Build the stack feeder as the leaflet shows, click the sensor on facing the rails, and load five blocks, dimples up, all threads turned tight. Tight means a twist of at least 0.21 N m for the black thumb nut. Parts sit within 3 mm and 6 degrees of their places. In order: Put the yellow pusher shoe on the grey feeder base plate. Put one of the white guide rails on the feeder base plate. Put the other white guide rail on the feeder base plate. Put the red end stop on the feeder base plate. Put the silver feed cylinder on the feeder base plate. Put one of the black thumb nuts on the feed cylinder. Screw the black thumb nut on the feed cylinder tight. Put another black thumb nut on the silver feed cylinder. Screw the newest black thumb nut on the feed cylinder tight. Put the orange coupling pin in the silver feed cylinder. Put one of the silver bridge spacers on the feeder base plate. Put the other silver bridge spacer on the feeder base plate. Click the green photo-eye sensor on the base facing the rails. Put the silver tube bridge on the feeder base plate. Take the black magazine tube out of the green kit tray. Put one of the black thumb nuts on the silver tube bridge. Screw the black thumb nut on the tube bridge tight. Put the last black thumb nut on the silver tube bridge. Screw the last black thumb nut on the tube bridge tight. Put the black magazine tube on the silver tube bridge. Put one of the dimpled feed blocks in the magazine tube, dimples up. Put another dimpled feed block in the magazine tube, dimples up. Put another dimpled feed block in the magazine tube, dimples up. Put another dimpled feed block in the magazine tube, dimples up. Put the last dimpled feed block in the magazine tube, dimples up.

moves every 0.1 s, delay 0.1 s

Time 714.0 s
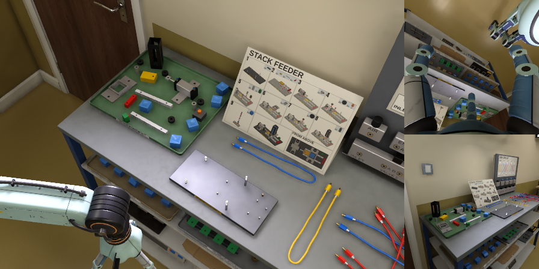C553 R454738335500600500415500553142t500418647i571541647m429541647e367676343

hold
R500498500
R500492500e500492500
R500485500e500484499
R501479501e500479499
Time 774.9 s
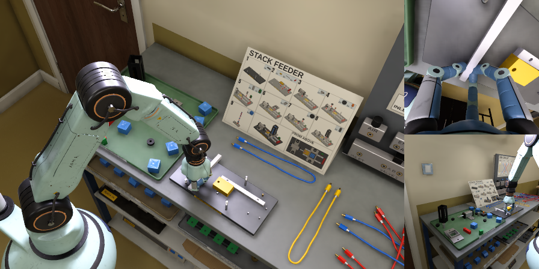C553 R493795419499600500577500437008t500481646i508506643m496506645e445662400

Ri488492492m511487491
Rm510487491
hold
R501500497
R502500493
R498500487500502500500m509486492
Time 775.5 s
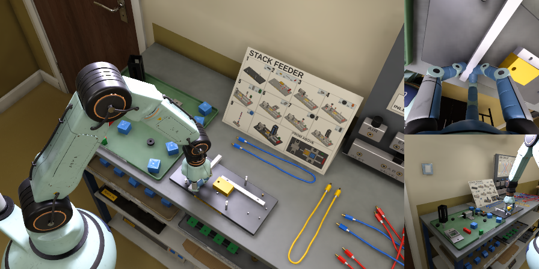C553 R494795418499600500578500437008t500481646i508506643m496506645e445662400

R490500483500504500500
R484500483500509500500
R481500486500514500500t500515493m515489489
R480500492500517500500
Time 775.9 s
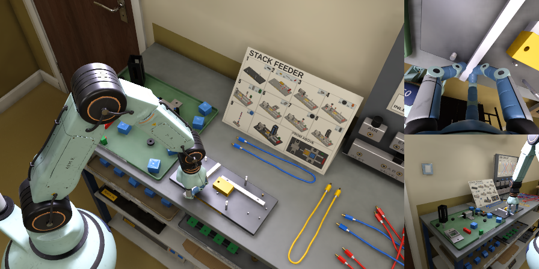C553 R489795411499600500571501429008t500481646i508506643m496505645e443660397

R480499498500518500500
R484500500502516502500m514488489
R489500500505513504500
R495500499509508506500
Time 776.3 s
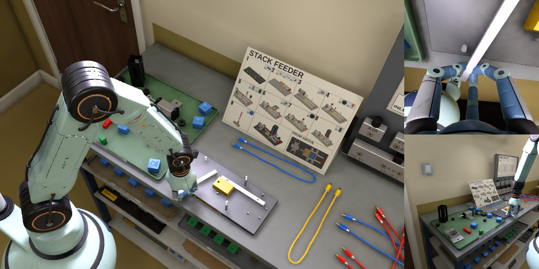C553 R481794410498600503550503414008t500481646i508506643m497506645e439657396

R499501498514503508500
R502501497516501509500
R502501497516500508500
R501501497517500508500
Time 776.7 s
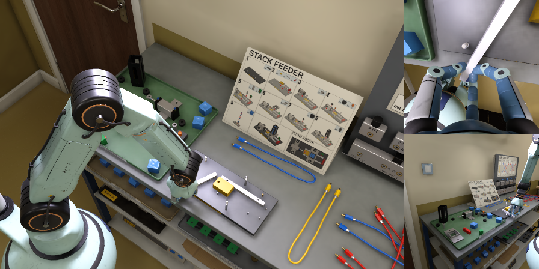C553 R480795410487596523544526414008t500481646i508506643m497506645e444658391

R502501498517500509500
R502502498516500509500
R501503498516500508500
R501503498516500508500
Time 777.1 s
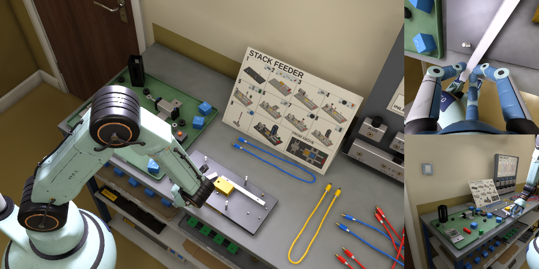C553 R480795410475585546539552424008t500481646i508506643m497506645e453664384

R501503498516500508500
R501502498515500508500
R501502498514500507500
R500502499509500505500
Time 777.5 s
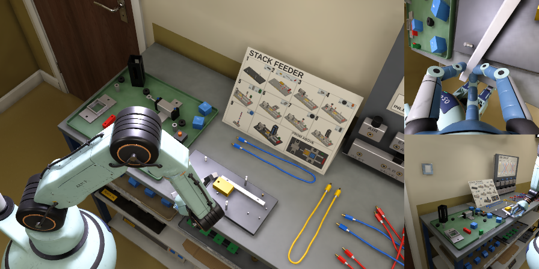C553 R480795409466569564531573439008t500481646i508506643m497506645e464672378

R500501500504500502500
hold
hold
R500501499506500503500
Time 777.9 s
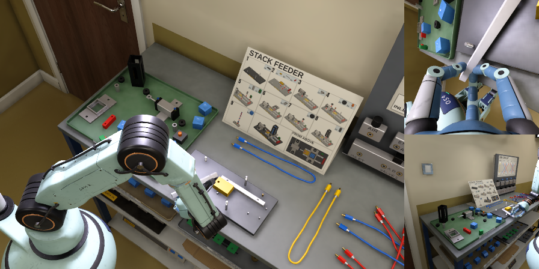C553 R480796410464564568529577443008t500481646i508506643m497506645e467676375

R500503499513500507500
R500504499516500509500
R500504499515500508500
R500502499509500504500
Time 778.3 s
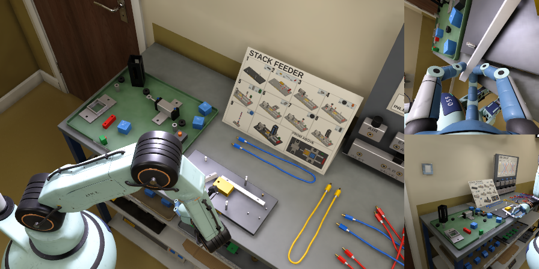C553 R480796409459546579521589459008t500481646i508506643m497506645e474685371

R500501500504500501500
hold
R500500500
hold
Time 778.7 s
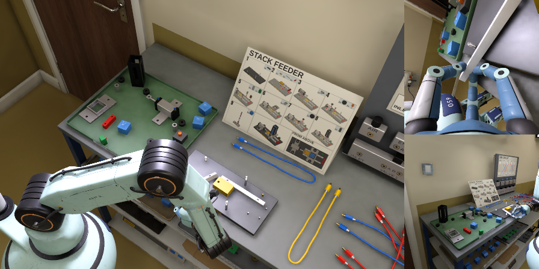C553 R480796409458540581519592464008t500481646i508506643m497506645e477690369

hold
Rt500497499i505502503m496499500
Rt500495498m494500501
Rt500495498m494500501
Rt500494498m493498500
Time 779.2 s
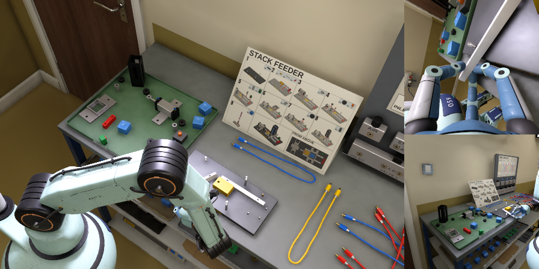C553 R480796409458540581519592464012t500478645i511507645m494506645e477690369

Rt500491501m493499500
Rt500494502m493502501
Rm497503501
Rm500503501
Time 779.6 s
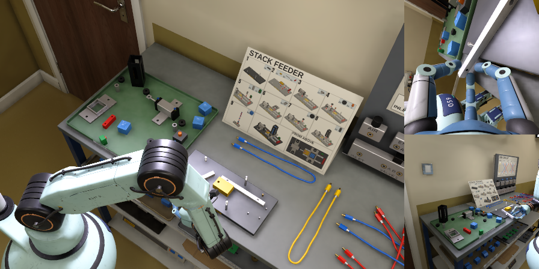C553 R480796409458540581519592464025t500469646i513508646m485506646e477690369

hold
Rt500499501
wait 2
R498501502494500497500
R495502503490500495500
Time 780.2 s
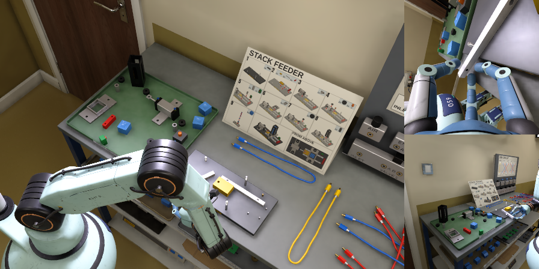C553 R480797409458541581519591463026t500468647i513508646m486508647e476688370

R495501505493500496500
R497501505497500499500
hold
Ri501500501
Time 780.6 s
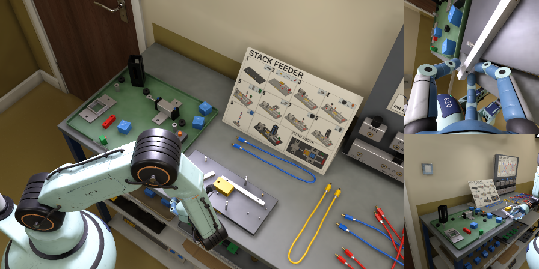C553 R478797411460550577523586455026t500468647i513507646m486508646e474684372

Rm501500500
Ri502501501
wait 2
Rt500506500i495498500m504498500
hold
Rt500506500i494497500m504497500
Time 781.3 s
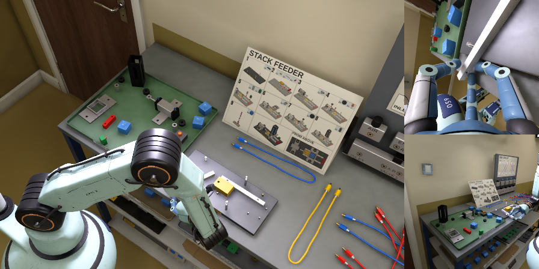C553 R479797411460550577523587455019t500472647i511506647m489507647e474684372

Rt500506500i494497499m504497500
Rt500506500i494497499m504497500
Rt500501499i495497499m505497499
Rt500505498i496497498m504498498
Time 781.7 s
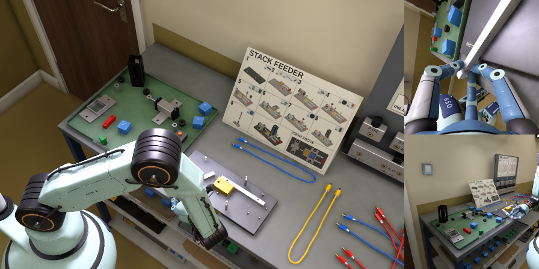C553 R479797411460550577523587455012t500475648i507505647m492505647e474684372

Rt500508497i493495495m507496495
R500499501m507496495
Ri493495495
hold
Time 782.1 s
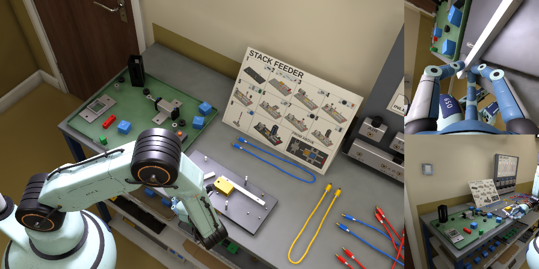C553 R479797411460550577523587455009t500477647i506504647m494504646e474684373

hold
hold
hold
R500499498497500499500
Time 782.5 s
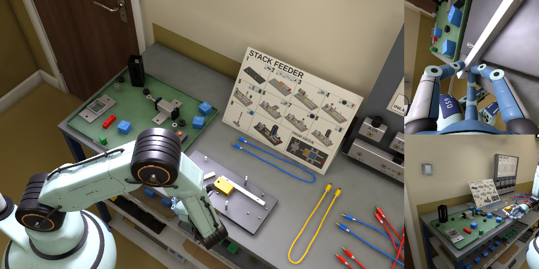C553 R479797411460550577523587455008t500478646i506503646m493503646e474684373

R501497497494500497500t500505498
R501496498490499495500
R501495499485498493500
R501495499483497492500
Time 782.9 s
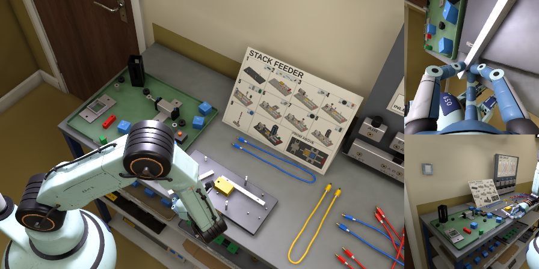C553 R479796410462561570528579446007t500479646i506503646m493503646e470679374

R501495500484498492500
R501495500484498492500
R500495500483498492500
R500496501483498491500
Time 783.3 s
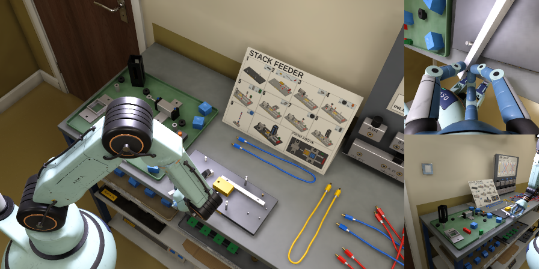C553 R480794409470583548540556428007t500479646i506503646m494503646e457666383

R499496502484499491500
R499496502484500492500
R499497502484500492500
R498497503484500492500
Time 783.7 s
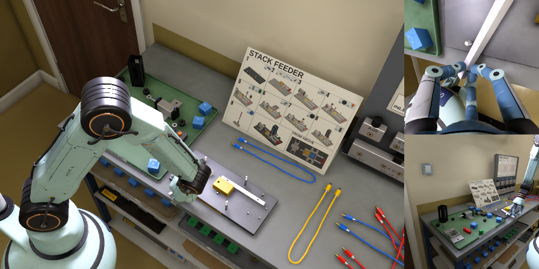C553 R479793409481595525546531417007t500479646i506503646m494503646e446659389

R498497504484500492500
R498498504483500491500
R498498503484500492500
R500499502491501495500
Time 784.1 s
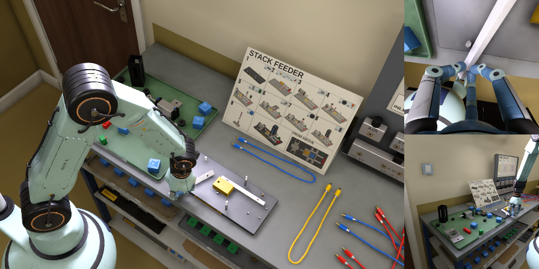C553 R479792410492600504549507413007t500479646i506503646m494503646e440657394

R501500501
hold
hold
hold
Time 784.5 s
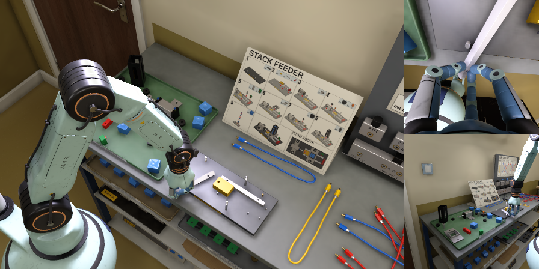C553 R479792410495600499548502412007t500479646i506503646m493503646e438656396

R498499501493500497500
R497499503486500493500
R497499505484500492500
R498500505484500492500
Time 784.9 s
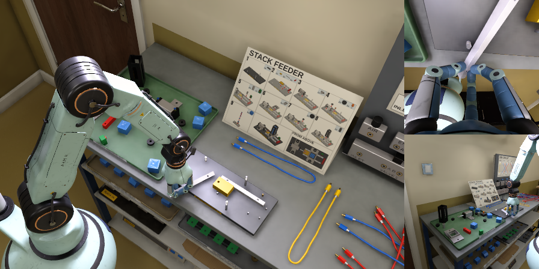C553 R478792411502599486548487413007t500479646i505503646m493503646e436656399

R499500504483500491500
R499500504484500491500
R498501504485500492500
R498501503486500493500
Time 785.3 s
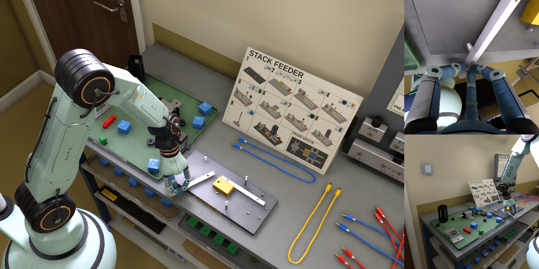C553 R478792412514592462545460420007t500479646i505503646m493503646e434659407

R499500502491500495500
hold
hold
hold
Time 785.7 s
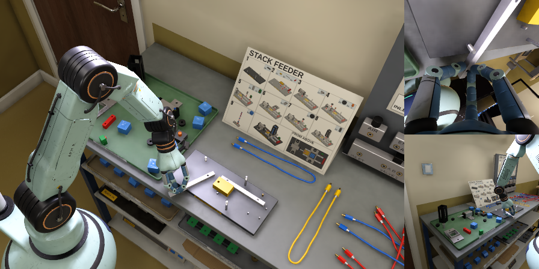C553 R478792412519586453542449425007t500479646i505503646m493503646e434662413

Rt500494500
Rt500496499
Rt500496499
Rt500494499
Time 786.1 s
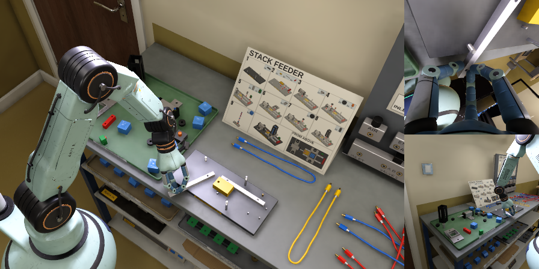C553 R478792412519586453542449425009t500475645i506501645m493501645e434661413

Rt500491501
hold
hold
Rt500499501
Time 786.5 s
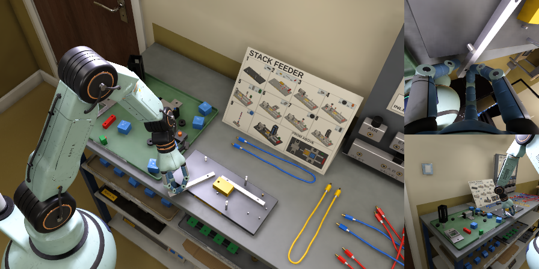C553 R478792412519586453542449425015t500466646i506501645m493501645e434661413

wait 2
R500494500
R500487500501500501500
R500483499507500503500
R502483498513501505500
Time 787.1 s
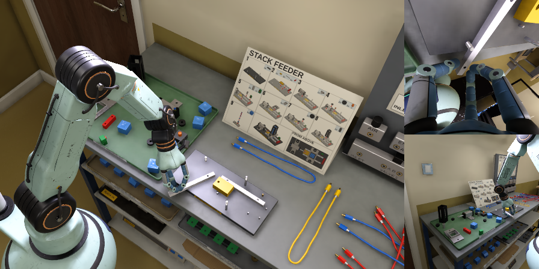C553 R478789412519587453543450424014t500466647i506501645m494501645e433660412

R508489501516501506500
R515497505516500507500
R519500508516500507500
R520501507516500506500
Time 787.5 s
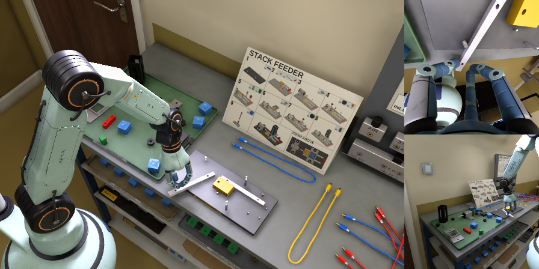C553 R482785414509597477546475415014t500467647i506501645m494501645e432655400

R519501506516500506500
R517501506515500506500
R511500504510500503500
hold
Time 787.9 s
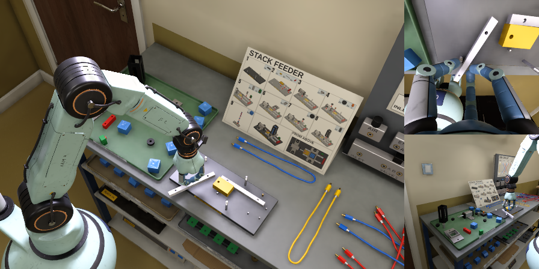C553 R490785418500600499546499411014t500467647i506501645m494501645e437656397

hold
hold
hold
Rt500508500i507507501m492507501
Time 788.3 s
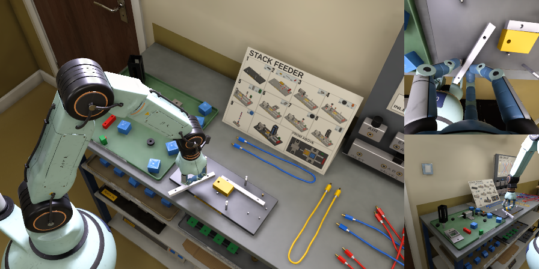C553 R490785418500600500546500411014t500467647i506501645m494501645e437656397

Ri516512501m485512501
hold
hold
Rt500501500
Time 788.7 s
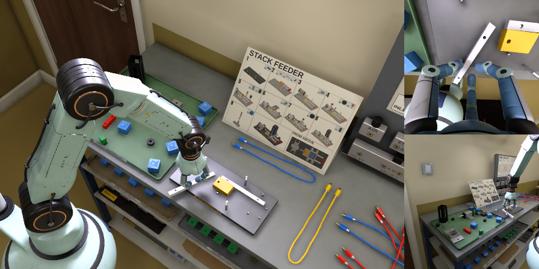C553 R490785418500600500546500411028t500474647i517510646m483510646e437656397

hold
hold
hold
R501507501500501501500
R501515501
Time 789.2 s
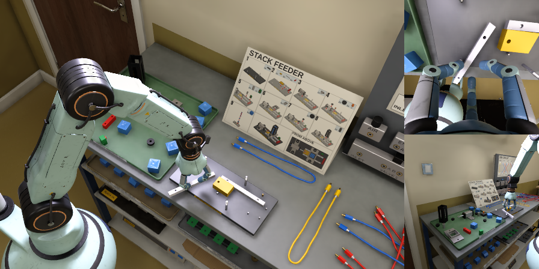C553 R490785418500600500546500411034t500475647i522513646m479513646e438657397

R500518500
R500518500
R500514500
R500508500
